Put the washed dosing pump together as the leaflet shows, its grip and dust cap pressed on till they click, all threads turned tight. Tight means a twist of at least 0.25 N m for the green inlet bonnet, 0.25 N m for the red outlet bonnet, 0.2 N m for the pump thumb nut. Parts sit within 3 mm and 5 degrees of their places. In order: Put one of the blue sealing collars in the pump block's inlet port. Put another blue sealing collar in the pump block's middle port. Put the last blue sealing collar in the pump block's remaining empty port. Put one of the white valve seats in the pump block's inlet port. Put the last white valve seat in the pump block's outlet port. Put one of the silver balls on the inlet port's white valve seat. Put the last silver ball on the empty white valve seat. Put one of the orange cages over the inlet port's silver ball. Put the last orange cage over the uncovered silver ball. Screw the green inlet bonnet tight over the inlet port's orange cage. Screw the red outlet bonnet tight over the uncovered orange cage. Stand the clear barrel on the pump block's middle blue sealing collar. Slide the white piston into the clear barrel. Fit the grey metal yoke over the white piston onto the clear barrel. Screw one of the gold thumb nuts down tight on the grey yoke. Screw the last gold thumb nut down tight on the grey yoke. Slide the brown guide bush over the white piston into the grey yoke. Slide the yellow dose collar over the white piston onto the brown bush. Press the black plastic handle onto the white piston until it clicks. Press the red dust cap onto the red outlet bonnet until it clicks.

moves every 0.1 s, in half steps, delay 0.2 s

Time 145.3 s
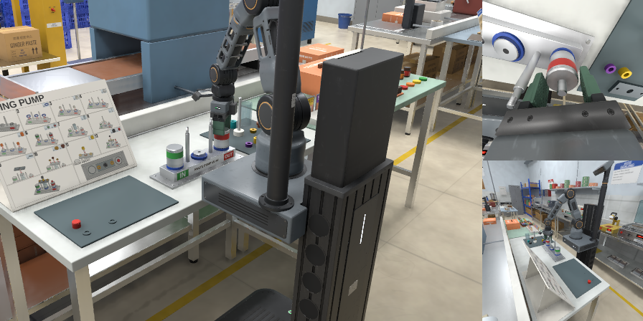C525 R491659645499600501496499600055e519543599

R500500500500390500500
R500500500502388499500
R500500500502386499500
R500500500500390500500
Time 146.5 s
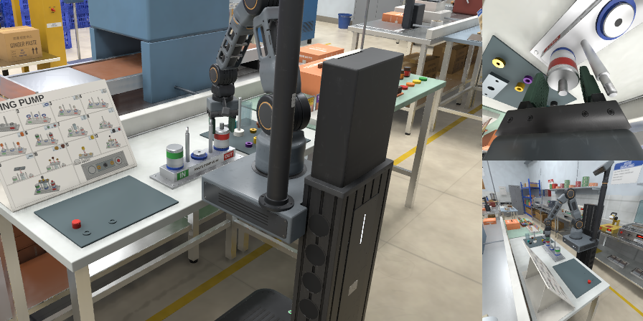C525 R491659645500600501405500468055e519543599

hold
hold
hold
hold
hold
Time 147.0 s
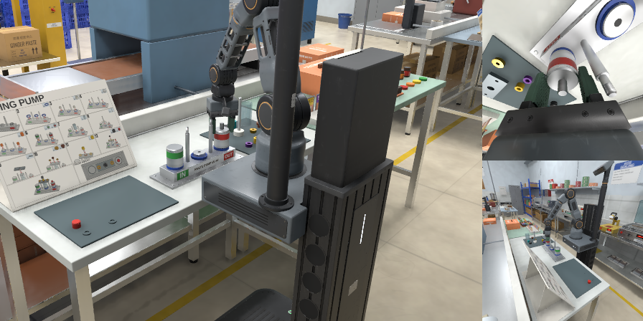C525 R491659645499600501405500468051e519543599

hold
R500500500500546500500
R500500500500592500500
R500500500498610501500
R500500500498612501500
R500500500498612501500
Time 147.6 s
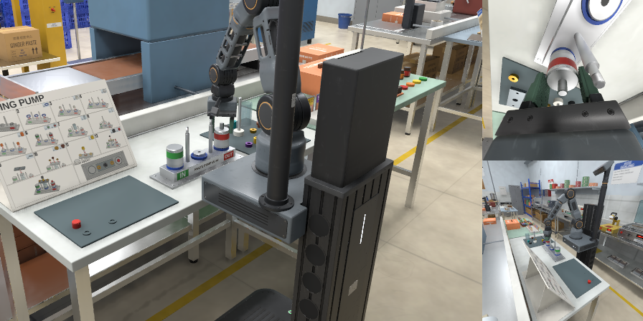C525 R491659645500600501405500532051e519543600

R500500500500612500500
R500500500500610500500
R498500501500612500500
R498500501500610500500
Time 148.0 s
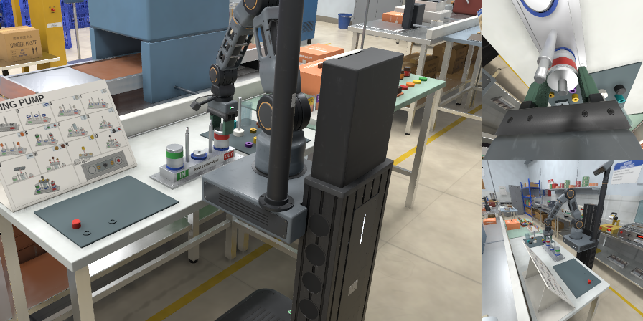C525 R491659645500600501451499587051e519543600

R498500501501612502500
R498500501501612502500
R498500501501612502500
R498500501501612502500
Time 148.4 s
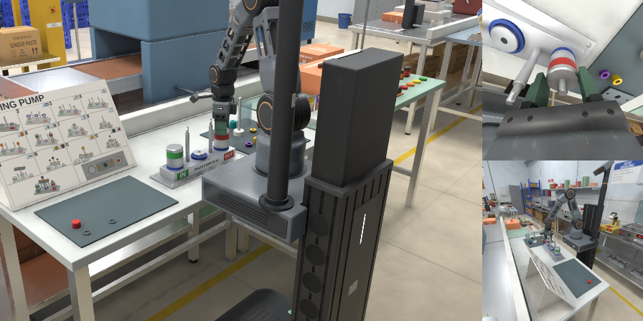C525 R491659645500600501540499592051e519543600

R498500501501612502500
R500500503500610500500
R500500503498612501500
R500500503501612502500
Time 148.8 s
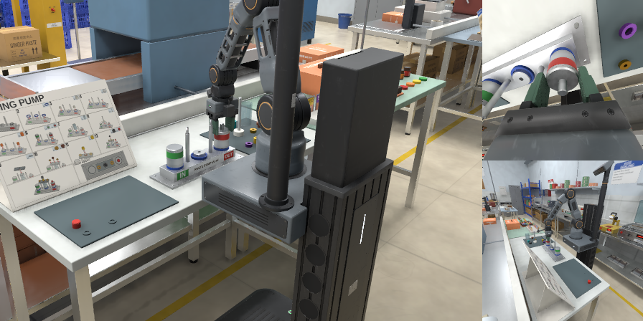C525 R491659645500600501591500541051e519543600

R500500503501612502500
R500500503501612502500
R500500503501610502500
R500500503501612502500
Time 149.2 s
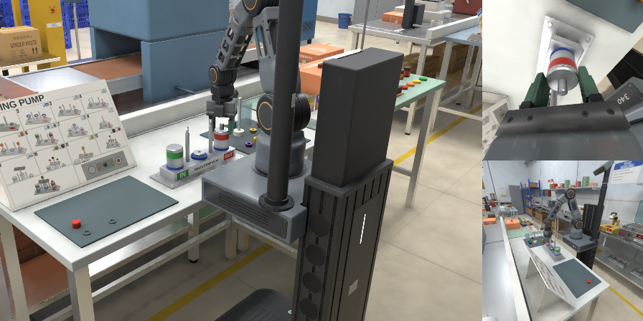C525 R491659645500600500592500461051e519543600

R500500503501612502500
R501500502501610502500
R501500502501612502500
R501500502501612502500
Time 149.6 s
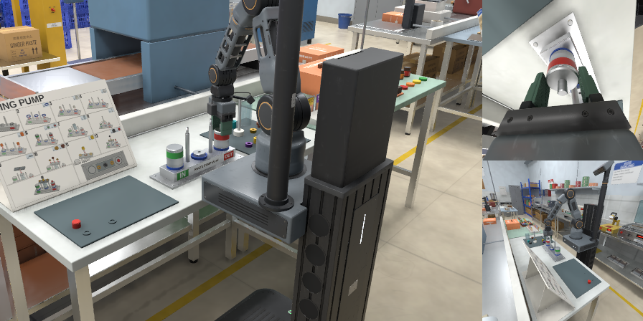C525 R491659645500600500532500405051e519543600

R501500502501610502500
R501500502501610502500
R501500502500602500510
R503500500500564500504
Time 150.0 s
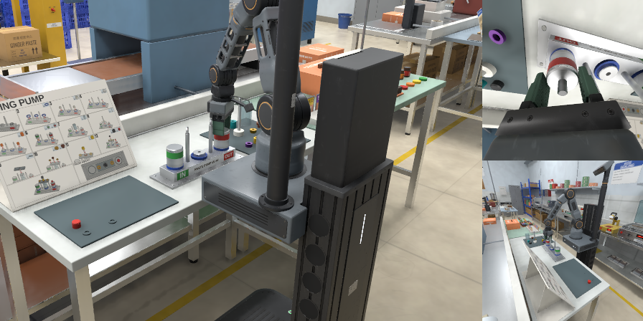C525 R491659645499600500451500413051e519543600

R503500500500518500500
R503498500500462500500
R500498500502416499500
R498500501502398499500
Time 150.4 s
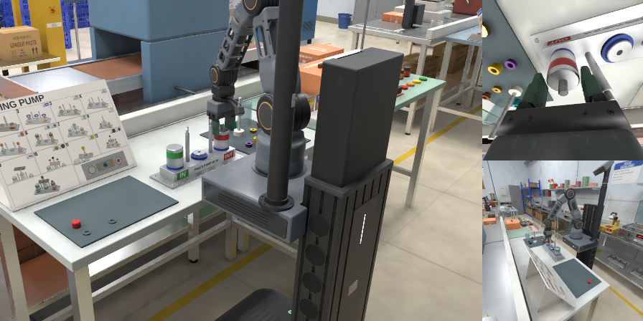C525 R491659645499600500438500422055e519543600

R500500500500396500500
R501500502500394500500
R500500500500394500500
R500500500500394500500
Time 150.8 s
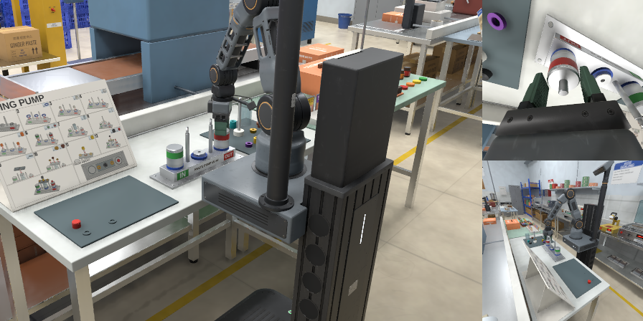C525 R491659645499600501520501402055e519543600

R500500500502396499500
R500500500502396499500
R499500498499402498500
R500500500499438498500
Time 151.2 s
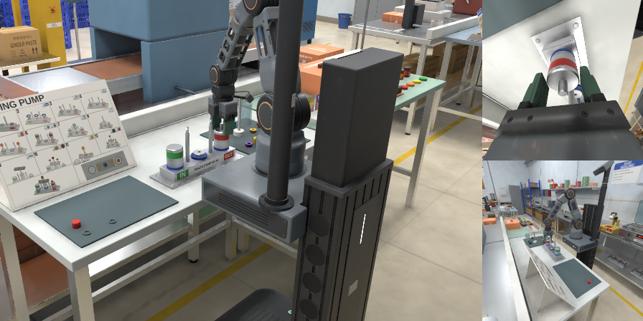C525 R491659645500600501583501444055e519543600

R500500500500478500500
hold
R500500500500502500489
hold
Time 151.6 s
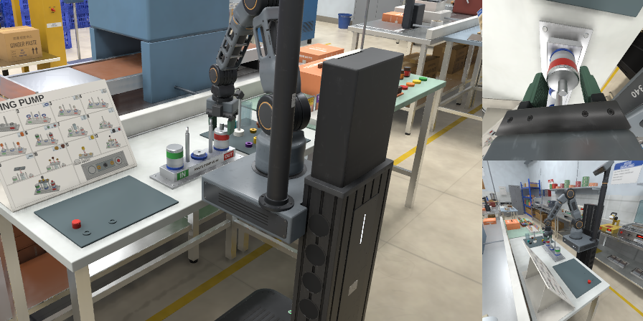C525 R491659645500600501592501461055e519543600

R500500500500500500500
hold
hold
hold
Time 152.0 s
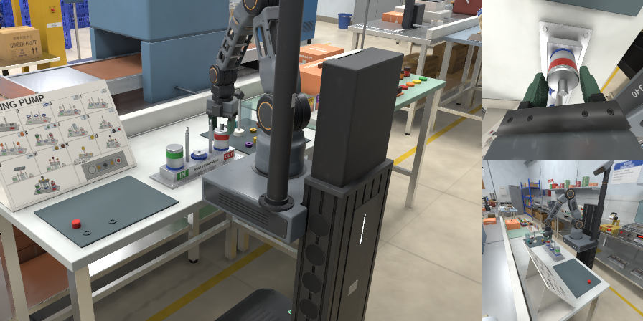C525 R491659645500600501592501460052e519543600

R500500500500506500500
R500500500500536500500
R500500500500568500500
R500500500500584500500
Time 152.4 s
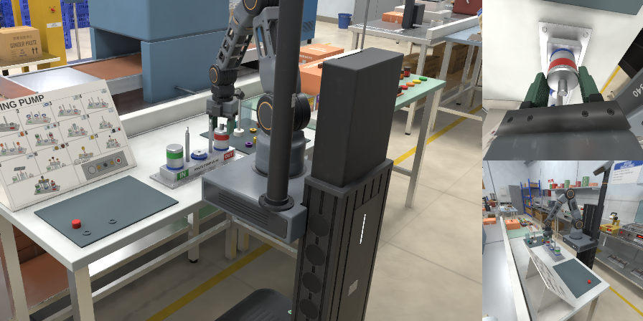C525 R491659645500600501583501445052e519543600

R500500500500586500500
R500500500500586500500
R498500501500586500500
R498500501501582502500
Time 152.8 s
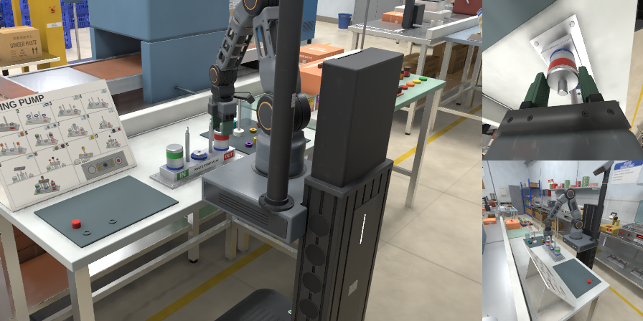C525 R491659645500600501540501408052e519543600

R498500501501580502500
R498500501501566502500
R498500501501552502500
R498500501500538500500
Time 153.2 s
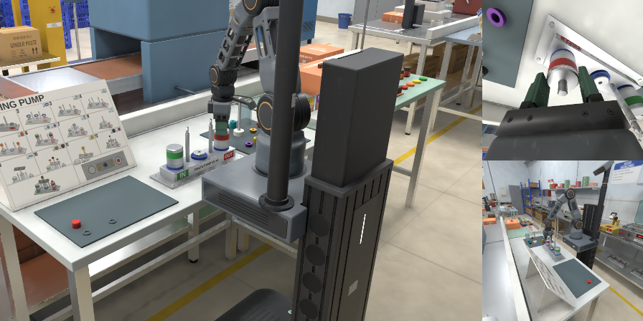C525 R491659645500600501481501402052e519543600

R500500500500530500500
R501500502501518502500
R501500502500512500500
hold
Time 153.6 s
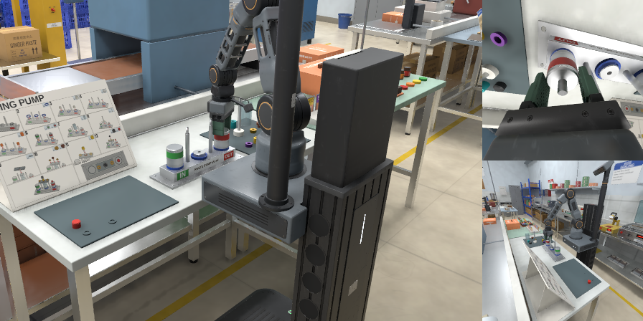C525 R491659645499600501465500406051e519543600

R498500501500504500504
hold
hold
hold
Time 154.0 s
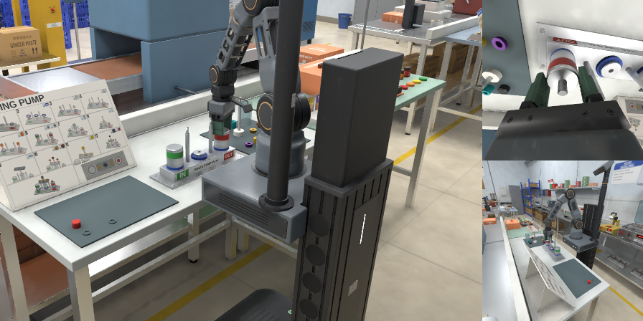C525 R491659645500600500461500408051e519543600

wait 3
R501500502500510500500
R501500502500520500500
R501500502500522500500
R500500500500522500500
R498500501500518500500
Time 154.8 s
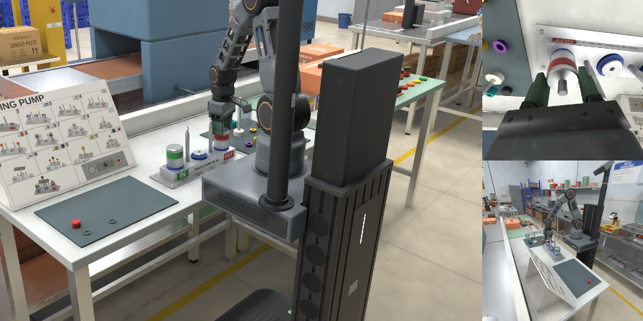C525 R491659645500600500455500411051e519543600

R498500501500516500500
hold
R500500500500508500500
hold
